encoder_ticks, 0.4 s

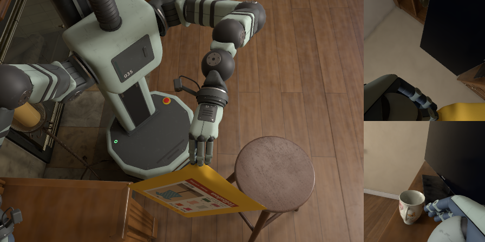R joints 153 15 -69 106 -51 5 34, 449 -548 1000, 57 30 -77, 51 -86 4, 81, tips 13 -11 103, 18 89 104, 3 90 105, -10 90 102. L joints 107 16 117 82 49 9 -76, 555 -118 1172, 38 -52 -77, -45 62 -64, 0, tips 12 -34 106, 18 -42 105, 3 -41 107, -10 -38 102. Torso joints 606. Camera 716 -238 1768, -37 24 -90, 66 74 -8
3788,2215,1258,3259,1466,2104,2440,81,13,-11,103,18,89,104,3,90,105,-10,90,102,3269,2235,3382,2983,2609,2148,1189,0,12,-34,106,18,-42,105,3,-41,107,-10,-38,102,606

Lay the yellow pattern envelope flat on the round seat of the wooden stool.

3788,2216,1257,3259,1465,2104,2439,81,13,-10,103,18,89,104,3,90,105,-11,90,103,3191,2315,3367,2938,2556,2105,1075,0,14,-46,102,17,-35,103,4,-36,104,-10,-39,102,606
